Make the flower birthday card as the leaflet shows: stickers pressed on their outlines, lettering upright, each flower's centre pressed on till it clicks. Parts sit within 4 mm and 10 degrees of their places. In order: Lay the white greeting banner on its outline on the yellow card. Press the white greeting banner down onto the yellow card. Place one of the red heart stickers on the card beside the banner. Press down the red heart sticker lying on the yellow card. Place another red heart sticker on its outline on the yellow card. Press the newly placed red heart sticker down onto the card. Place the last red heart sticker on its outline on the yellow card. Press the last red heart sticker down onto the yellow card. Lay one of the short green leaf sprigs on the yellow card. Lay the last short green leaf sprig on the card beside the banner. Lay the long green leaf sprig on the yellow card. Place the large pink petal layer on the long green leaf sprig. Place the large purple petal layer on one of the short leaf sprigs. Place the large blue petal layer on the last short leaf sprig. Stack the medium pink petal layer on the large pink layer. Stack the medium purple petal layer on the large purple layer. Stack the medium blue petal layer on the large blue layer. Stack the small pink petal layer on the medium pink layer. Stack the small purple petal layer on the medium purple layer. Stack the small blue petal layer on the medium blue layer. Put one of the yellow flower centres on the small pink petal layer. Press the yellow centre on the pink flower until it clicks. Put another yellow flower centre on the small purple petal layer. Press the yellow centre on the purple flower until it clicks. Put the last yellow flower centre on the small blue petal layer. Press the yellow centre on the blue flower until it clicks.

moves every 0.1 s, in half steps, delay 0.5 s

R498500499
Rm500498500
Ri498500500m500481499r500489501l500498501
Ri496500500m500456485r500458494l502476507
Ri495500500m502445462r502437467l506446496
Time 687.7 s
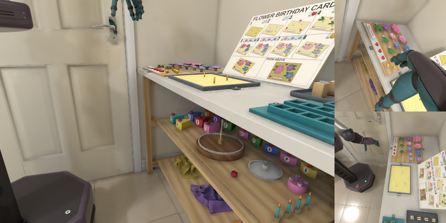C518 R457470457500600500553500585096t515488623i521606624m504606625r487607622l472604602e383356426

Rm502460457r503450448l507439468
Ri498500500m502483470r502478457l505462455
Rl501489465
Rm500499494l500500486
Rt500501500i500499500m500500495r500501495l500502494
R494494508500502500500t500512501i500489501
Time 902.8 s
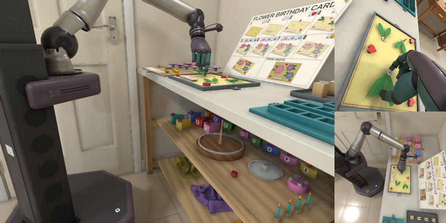C518 R535523456499600505511505401032t515514624i515579626m507544571r490541563l479539557e450433471

R498496499t500501500i500499500
Rt500499500i500501500
R498492499t500497500i500503500
R499488497t500495500i500505500
R499482497t500482500i500516500m500500502r500500502l500500501
R499476497t500479500i500516500m500500503l500500502
R499468502t500485499i500514499
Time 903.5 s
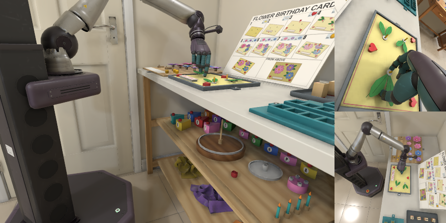C518 R535524456499600505511505401033t515514624i515580626m507544571r490541563l479539557e450434471

R498460514500494500500t501495499r500500502l500500502
R498454530500486500500
R497462551500476500500m500500501
R497476571500468500500i501500500
R497488591498460499500
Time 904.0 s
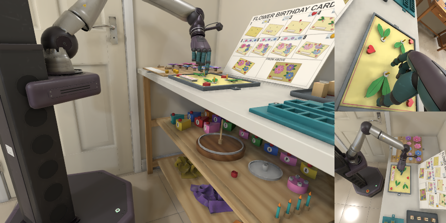C518 R535520456499600505511505401064t515492624i514599625m507543573r490540564l479539558e449432471

R498494600498456499500
R497496606498452499500
R497498606499452497500
R496498608499452497500
R496500608501452498500
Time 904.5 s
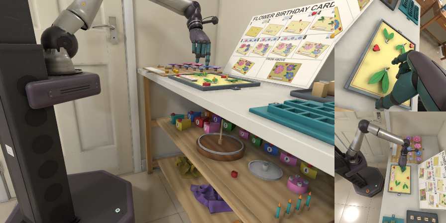C518 R535514468498600505529505404065t515492624i515601625m507543574r490540566l479539559e444430472

R496498608500452500500
R494500607500452500500
R496498608499452497500
R496500608499452497500
R497498606501452498500
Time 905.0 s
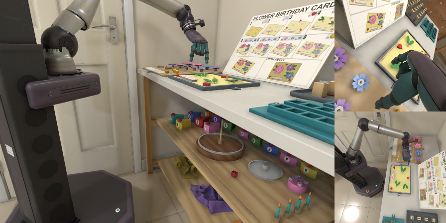C518 R535513491498600502560503420065t515492624i515601625m507544574r490540566l479539559e440431476

R496498608501450498500
R497498606501450498500
R497498606501452498500
R497498606501452498500e519524513
R497498606501452498500
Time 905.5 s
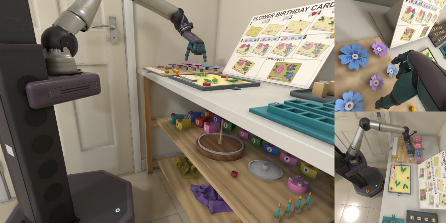C518 R535513514498600501585502447065t515492624i515601625m507544574r490540566l479539559e440433480

R497498606502452496500
R497498606502452496500
R495498605502452496500
R498498604501452498500
R496502599503454499500
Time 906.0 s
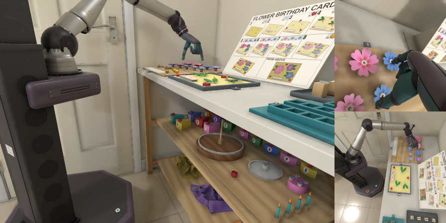C518 R534513538498600500598501481065t515492624i515601625m507544574r490540566l479539559e442438484

R498506589503458499500
R497516571503466499500
R498522554503476499500
R499520532503486499500
hold
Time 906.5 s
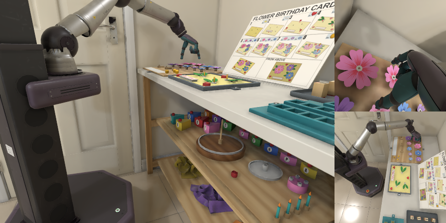C518 R534513561500600499599500517065t515492624i515601625m507544574r490540566l479539559e448447488

hold
hold
R499498497500500500500
R499498497
R498502499
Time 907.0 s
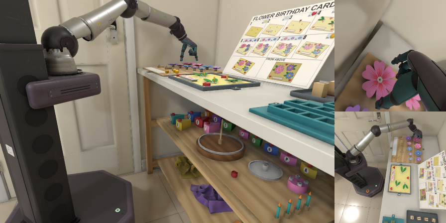C518 R534517572501600501594499533065t515492624i515601625m507544574r490540566l479539559e452455492

R496508505500498500500
R495516507
R496522505
R497524501
R499520497
R499514497
hold
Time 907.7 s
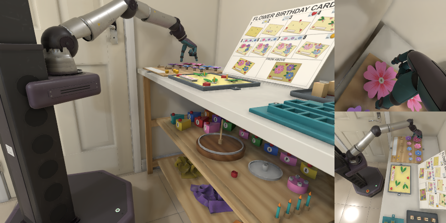C518 R534519573501600501594499534065t515492624i515601625m507544574r490540566l479539559e452456492

hold
hold
Rt500507500i500493500
hold
Rt500507500i500494500
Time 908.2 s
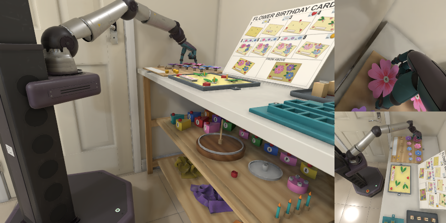C518 R533523573501600501594499534065t515492624i515601625m507544574r490540566l479539559e452457493

Rt499507500i499494500
Rt500505501i500495501
Rt500506501i500494501m500500497r500500498l500500498
Rr500500497
Rm500500497l501500497
Rm500500497r500500497
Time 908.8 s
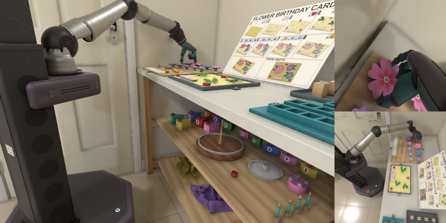C518 R533523573501600501594499534054t515500624i515594625m507544574r490540566l479539559e452457493

hold
Rm500500498r499501498l500501499
hold
hold
R499494497
R499488497
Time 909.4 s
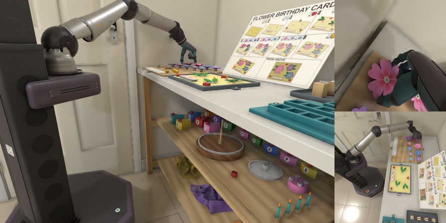C518 R533523573501600501594499534054t515500624i515594625m507544569r490541561l479540556e452457493

R499478497
R500468496
R500458480
R500454461
R502462431
R502478407
R502490385
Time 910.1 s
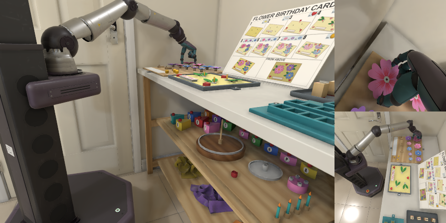C518 R533520573501600501594499534054t515500624i515594625m507544569r490541561l479540555e452456492

R504496373
R502498366
R503500364
R501500363e490442419
R503498364
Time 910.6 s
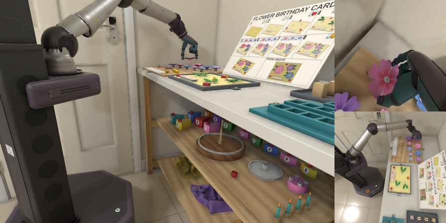C518 R534514558501600501594499534054t515500624i515594625m507544569r490541561l479540555e449442483

R501498363
R501498363
R501500363
R503500364
R503500364
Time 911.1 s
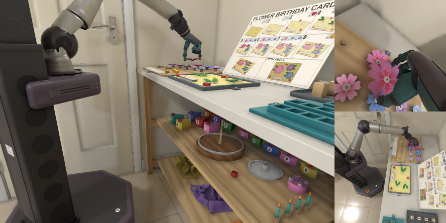C518 R534513530501600501594499534054t515500624i515594625m507544569r490541561l479540555e445427465

R503498364
R503498364
R503498364
R503498364
R502500366
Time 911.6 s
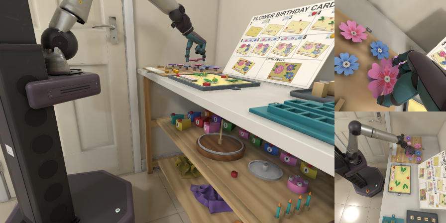C518 R535514500501600501594499534053t515501624i515593625m507544569r490541561l479540555e442420449

R502504372
R501512384
R502520407
R501526428
R500520456
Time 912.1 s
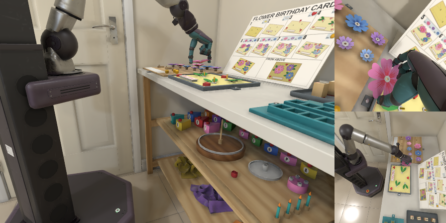C518 R536514471501600501594499534053t515501624i515593625m507544569r490541561l479540555e439416432

hold
hold
hold
hold
R497502501498502499500
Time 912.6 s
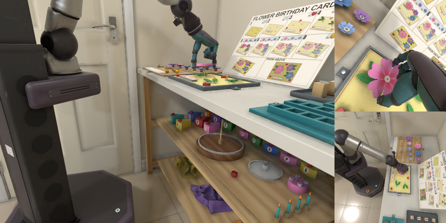C518 R536518452501600501594499534053t515501624i515593625m507544569r490541561l479540555e440417421

R497506501
R497512501
R497518501
R498522499
R498524499
R498522499
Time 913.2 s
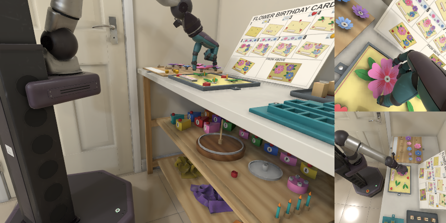C518 R536519451501600500594499534053t515501624i515593625m507544569r490541561l479540555e440417421

R498518499
R498512499
hold
hold
hold
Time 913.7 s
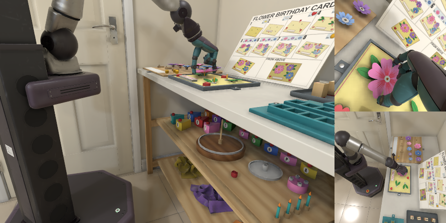C518 R536523451501600500594499534053t515501624i515593625m507544569r490541561l479540555e442418421

hold
R498498499t499503500i500497500
Rt500501500i500499500
R498496499t500499500i500501500
R498494499t500497500i500503500
R498488499t500495500i500505500
R500482500t500494500i500506500m500500503r500500502l500500502
R500474500t500497500i500503500m500500504r500499503l500499503
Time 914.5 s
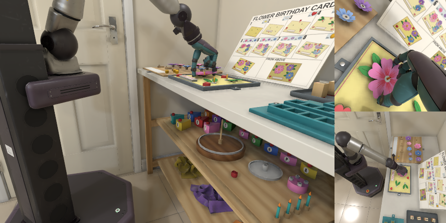C518 R536525451501600500594499534053t515500624i515593625m507544569r490541561l479540555e443419421

R498468504m500500504r500499503
R495458517500496500500m500500503r500500502l501499502
R488454536500490500500r500500502
R483460563500482500500
R478472584500478500500
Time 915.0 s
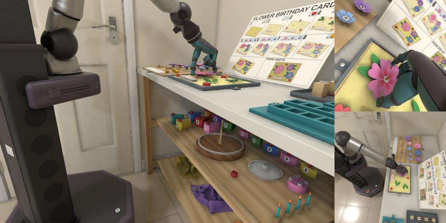C518 R536523451501600500594499534063t515494624i515600625m507543570r490541562l478540556e442418421

R473486606502472501500
R469494620502470501500
R467498625500468500500e520510515
R466498627500466500500e525512518
R466498627500466500500
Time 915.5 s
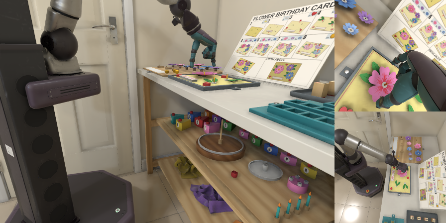C518 R534515458501600500592499540063t515494624i515600625m507543574r490540565l479539559e438416423

R466498627500466500500
R466498627500466500500
R466498627503466499500
R468498628503466499500
R468498628502466501500
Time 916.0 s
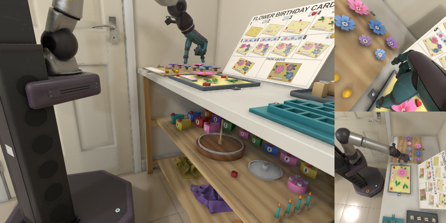C518 R528514484500600500580500560063t515494624i515600625m507543574r490540566l479539559e442418428

R466498627500468500500
R466500627500468500500
R466498627501466498500
R466498627503466499500
R466498627502466501500
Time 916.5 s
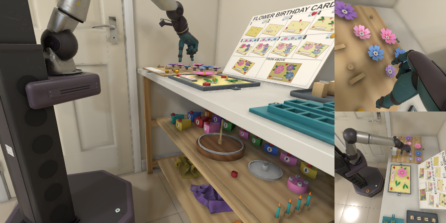C518 R521513512500600500562499578063t515494624i515600625m507543574r490540566l479539559e450422436

R467500625502468501500
R470504618500470500500
R473510606501472498500
R477518586501476498500
R483524564503482499500
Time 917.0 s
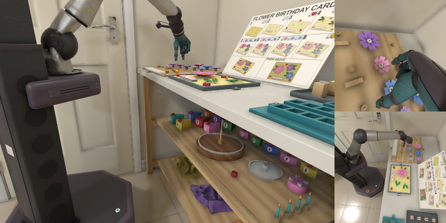C518 R515513540500600501541499591063t515494624i515600625m507543574r490540566l479539559e459431448

R488520536
R493510516
hold
R498498499500500500500
hold
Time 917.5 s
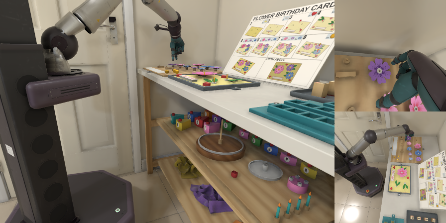C518 R509516563500600500521500598063t515494624i515600625m507543574r490540566l479539559e465442462

hold
hold
R497504503t500506500i500494500
R495512507500498500500
R495520507t500505500i500495500
R497524503t500505500i500495500
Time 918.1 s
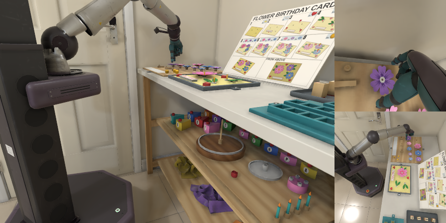C518 R508518567500600501518499598063t515494624i515600625m507543574r490540566l479539559e465444463

R498520499t500505501i500495501m500500499
R499518497t500503500i500498500m499500500
Rt500504500i500496500m500500499
Rt500498500i500502500m500500501
Rt500499500i500501500
hold
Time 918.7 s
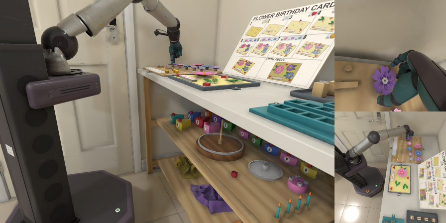C518 R507522568500600501517499599049t515503625i515590626m507543574r490540566l479539559e466445465

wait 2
Rt500503500i500496500
hold
Rt500503500i500496500
Rt500503500i500496500
Rt500503500i500496500
Rt500503500i500496500
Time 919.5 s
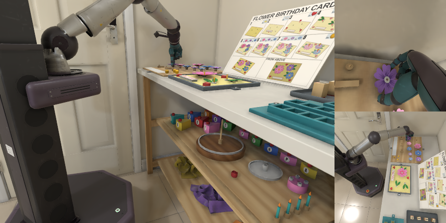C518 R508523568500600501517499599047t515504625i515589626m506543574r490540566l479539559e467446465

Rt500499500i500499500
Rt500503500i500497500m500500498r500500499l500500499
Rm500500497r500500497l500500498
Rt500504500i500496500m500500497
Rt500504500m500500497r500500497l500501498
Rm500500497r500501498l500501498
hold
Rr500501499
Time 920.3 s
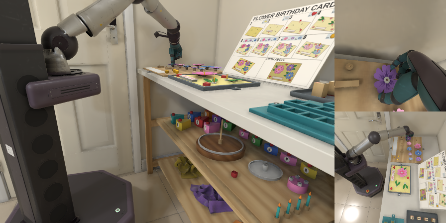C518 R508523568500600501517499599040t515508625i515583626m506544573r490540565l479539559e467446465

hold
R498494499
R498488499
R498478499
R500468496
R506458481500504500500
R512452462500508500500
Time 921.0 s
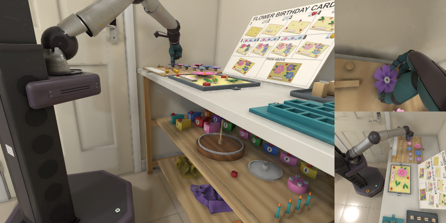C518 R508523568500600501517499599040t515508625i515582626m506544569r490541561l478540556e467446465

R520460435500514500500
R528476412500518500500
R535488391500524500500
R539496377500526500500e484456421
R541498372500528500500
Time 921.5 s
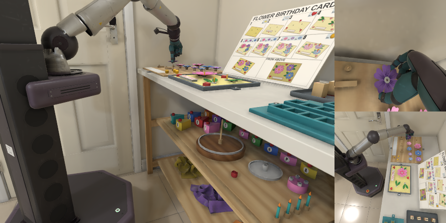C518 R508517566500600501519499598040t515508625i515582626m506544569r490541561l478540556e465442462

R540498369500528500500
R540498369500528500500
R540500369500528500500
R542500370499528502500
R542500370499528502500
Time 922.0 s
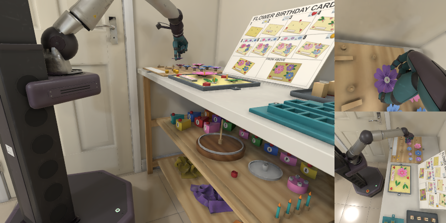C518 R516514543500600501535499594040t515508625i515582626m506544569r490541561l478540556e461432447

R542498370498528499500
R540498369498528499500
R540498369498528499500
R541500367500528500500
R543500368500528500500
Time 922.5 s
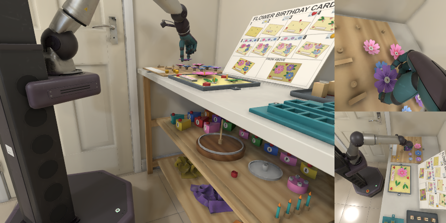C518 R525514515500600501554499584040t515509625i515582626m506544569r490541561l478540556e455425433

R542498370500528500500
R542498370500528500500
R539498371500528500500
R540498369500528500500
R540498369498528499500
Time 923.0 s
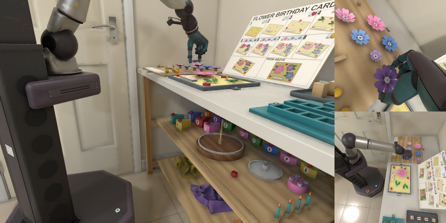C518 R534514487501600501571499571040t515509625i515582626m506544569r490541561l478540556e449422423

R540498369498528499500
R541500372500528500500
R539508377500526500500
R535516391500524500500e513518466
R526524411498520499500
